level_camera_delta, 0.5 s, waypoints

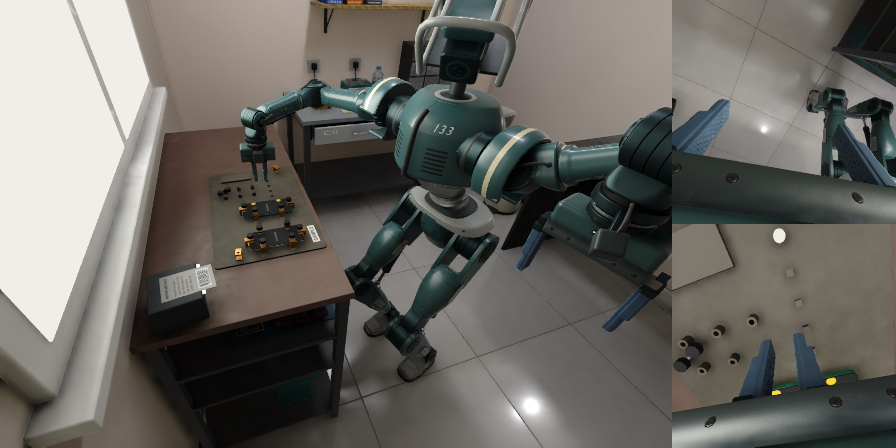R -242 585 987, 0 100 1, 97 0 24, 21. L 328 330 288, 0 100 0, -54 0 84, 110. Base. Camera 649, 2 62 78, 100 -4 0

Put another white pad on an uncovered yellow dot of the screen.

R494517598499490500500 L500501500 B500500500
